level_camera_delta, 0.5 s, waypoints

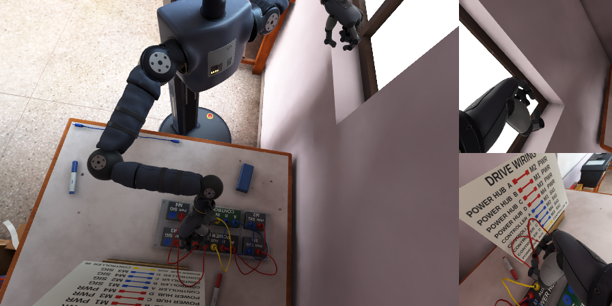R 32 839 -9, 38 67 -63, -92 24 -30, 3, tips 18 34 106, 18 58 108, 7 45 62, -10 43 55, -22 42 51. L 411 507 544, 31 87 -39, -54 50 67, 12, tips 17 -28 106, 17 -66 108, 6 -43 74, -10 -40 66, -21 -39 60. Base. Camera 1044, 15 92 36, 99 -16 0

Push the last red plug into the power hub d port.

R495608504492486522497t502518490i504483488m500500500r500500500l501499501 L500500500500500500501t500500500i500500500m500500500r500500500l500500501 B500500500
